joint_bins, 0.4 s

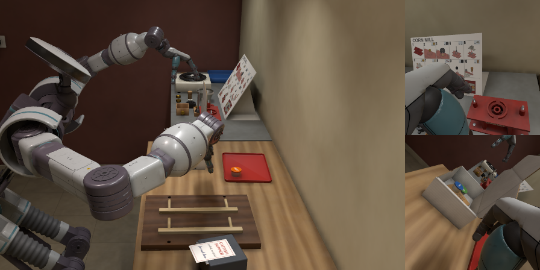R joints 133 57 -89 110 119 -53 -49, 702 -115 111, 22 15 -96, -3 99 15, 41, tips 21 16 153, 21 100 155, 8 54 93. L joints 124 91 -60 113 81 -79 60, 647 531 247, 18 -29 -94, -86 -51 -1, 119, tips 22 14 152, 30 -130 154, 6 -130 154. Torso joints 285. Base. Camera 521 -1605 866, 9 91 -40, 100 -9 3

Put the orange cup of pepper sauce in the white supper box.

132 89 119 83 123 121 132 88 128 128 128 128 128 128 128 128 128 128 128 128 129 128 127 128 255 128 128 128 128 128 128 128 128 128 128 128 128 128
